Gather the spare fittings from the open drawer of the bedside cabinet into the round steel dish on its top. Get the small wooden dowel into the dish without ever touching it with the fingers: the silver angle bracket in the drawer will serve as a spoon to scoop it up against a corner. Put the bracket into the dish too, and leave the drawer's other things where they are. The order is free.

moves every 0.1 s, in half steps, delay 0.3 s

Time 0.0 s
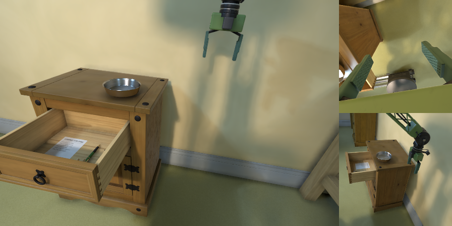C529 R554526422500600500598500483104e521404328

hold
B500503500
B500511500
B500523500
B500535501
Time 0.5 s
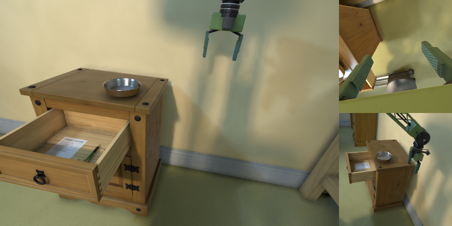C529 R554526422500600500598500483104e521404328

B500544501
B500551501
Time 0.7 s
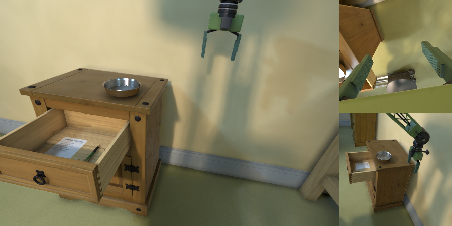C529 R552526423500600500598500482104e519404329

B500557500
B500560500
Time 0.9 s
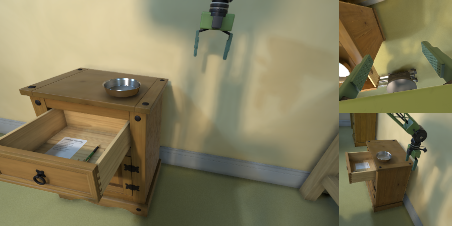C529 R543526424500600500598500483104e512404330

B500561501
B500560501
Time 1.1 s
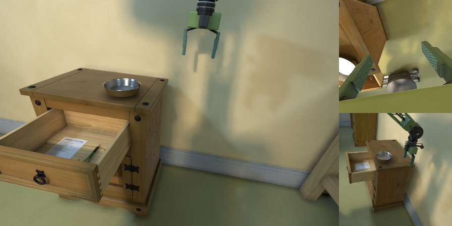C529 R531526426500600500599500483104e501404332

B500557501
B501551501
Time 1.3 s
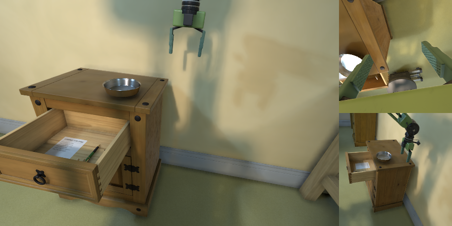C529 R518526429500600500599500483104e488404334

B501543500
B500534500
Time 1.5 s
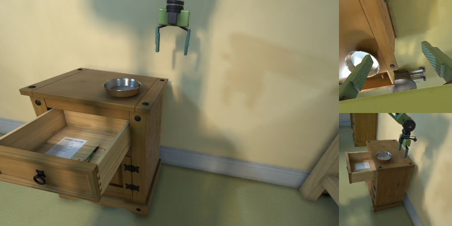C529 R504526431500600500599500483104e475404336

B500524500
B500513500
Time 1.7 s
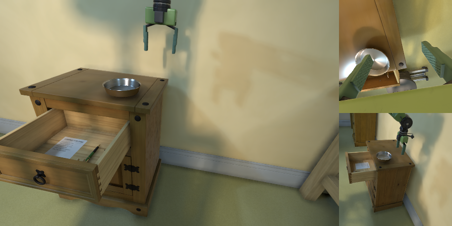C529 R493526434500600500599500483104e463404339

hold
hold
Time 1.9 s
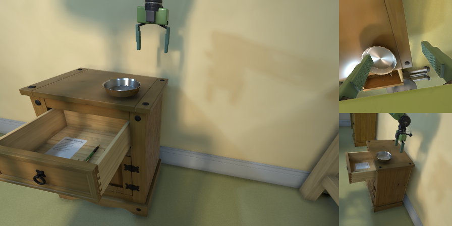C529 R487526435500600500599500483104e455404340

hold
hold
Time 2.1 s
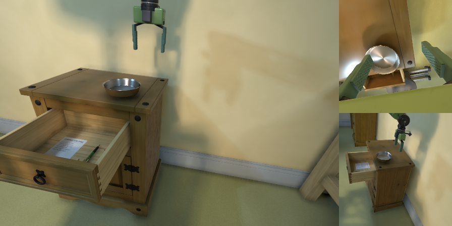C529 R485526435500600500599500483104e452404341

hold
R495504487498500501460
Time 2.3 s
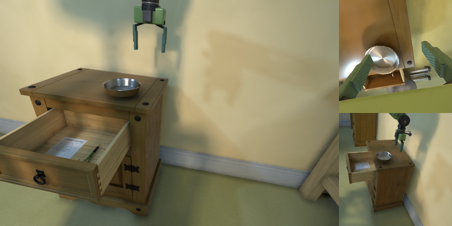C529 R485526435500600500599500483104e452404341

R489512472496500501460
R478520448492500501460
R468530427486500503460
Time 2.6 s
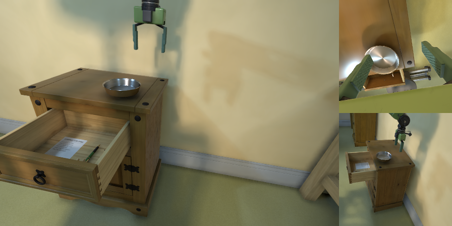C529 R485526435500600500599500483104e452404341

R461534412484500504460
R460538404484500502466
